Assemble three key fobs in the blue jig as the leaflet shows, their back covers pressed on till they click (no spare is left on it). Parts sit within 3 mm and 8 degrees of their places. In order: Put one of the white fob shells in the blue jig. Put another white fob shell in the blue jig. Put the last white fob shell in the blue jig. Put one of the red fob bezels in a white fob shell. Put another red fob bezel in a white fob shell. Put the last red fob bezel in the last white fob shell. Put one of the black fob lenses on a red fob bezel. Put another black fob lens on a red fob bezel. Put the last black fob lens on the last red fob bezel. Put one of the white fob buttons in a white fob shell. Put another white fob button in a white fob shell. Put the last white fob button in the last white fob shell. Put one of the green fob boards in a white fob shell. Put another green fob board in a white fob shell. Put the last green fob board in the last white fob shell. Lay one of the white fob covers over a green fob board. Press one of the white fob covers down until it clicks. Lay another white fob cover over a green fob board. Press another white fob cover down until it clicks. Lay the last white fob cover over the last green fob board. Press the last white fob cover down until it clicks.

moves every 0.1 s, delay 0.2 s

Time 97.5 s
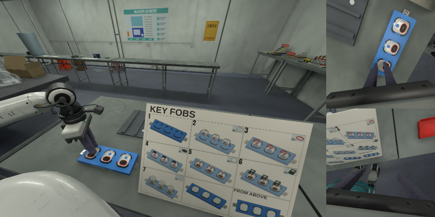C534 R575552252500600500585500447128e620508197 L426607323500600500531500405021e372546271

L513485508500490500500
L524485515500482500500
L536491522500474500500
L544497526500468500500
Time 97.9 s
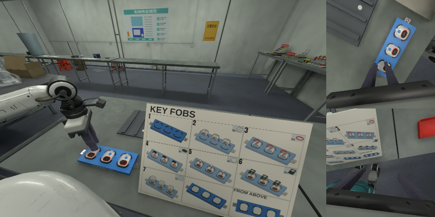C534 R575552252500600500585500447128e620508197 L430601325500600500541500409028e373546275

L548499529500464500500
L548500530500462500500
L548500529500461500500
L548500529501460500500e539492540
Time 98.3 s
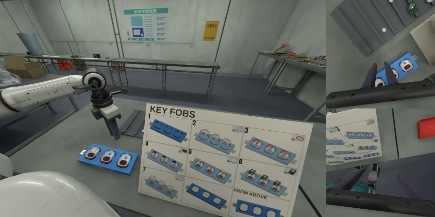C534 R575552252500600500585500447128e620508197 L449599337500600499580500440028e382542298

L548500529501459500500e541490536
L548499529501459500500e543492532
L547500529501460500500e545495528
L545501528501462500500e544496523
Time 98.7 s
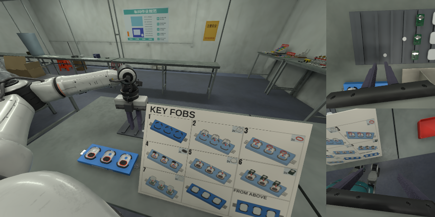C534 R575552252500600500585500447128e620508197 L471600350500600499600500497028e401539318

L541501526501464499500e541497518
L535502522502467499500
L527505517501474500500
L520508513501482500500
